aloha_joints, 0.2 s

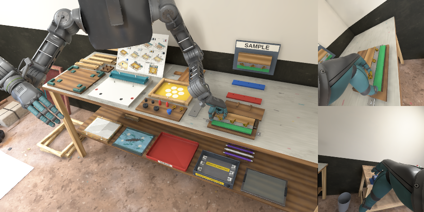R joints 44 36 -16 94 76 -71 1, 630 -201 429, 9 51 -86, 84 43 34, 96, tips 15 -12 123, 21 106 124, 4 106 125, -13 107 122. L joints -13 27 -3 111 -12 -101 98, 365 437 54, 1 0 -100, 1 -100 0, 28, tips 15 -18 124, 15 -78 125, 6 -44 74, -10 -40 66. Torso joints 515. Base. Camera 1230 104 869, -79 3 -62, 11 99 -9
[-0.234, 0.465, -0.054, 1.945, -0.208, -1.760, 1.705, 0.29, 0.015, -0.018, 0.124, 0.015, -0.078, 0.125, 0.006, -0.044, 0.074, -0.010, -0.040, 0.066, 0.763, 0.628, -0.280, 1.641, 1.323, -1.231, 0.010, 1.00, 0.015, -0.012, 0.123, 0.021, 0.106, 0.124, 0.004, 0.106, 0.125, -0.013, 0.107, 0.122, 0.515, 0.000, 0.000, 0.000]

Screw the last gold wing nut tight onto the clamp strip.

[-0.233, 0.465, -0.055, 1.944, -0.207, -1.759, 1.704, 0.27, 0.015, -0.017, 0.124, 0.016, -0.074, 0.125, 0.006, -0.044, 0.074, -0.010, -0.040, 0.066, 0.764, 0.628, -0.281, 1.640, 1.323, -1.231, 0.009, 1.00, 0.015, -0.012, 0.123, 0.021, 0.106, 0.124, 0.004, 0.106, 0.125, -0.013, 0.107, 0.122, 0.515, 0.000, 0.000, 0.000]
